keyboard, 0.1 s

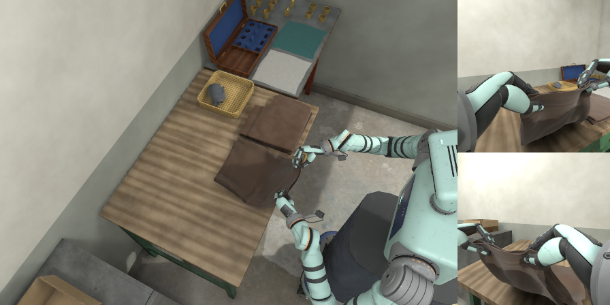R 201 1118 579, -57 56 -60, -82 -41 40, 0, tips 12 29 105, 18 40 105, 3 40 106. L 145 1130 478, 10 59 80, 82 41 -41, 1, tips 12 -28 106, 18 -42 106, 5 -42 106. Base. Camera 2148, -4 86 50, 100 5 0

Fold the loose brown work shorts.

R> a2 r5 k1 l2 L> a1 r5 k1 l2 x1
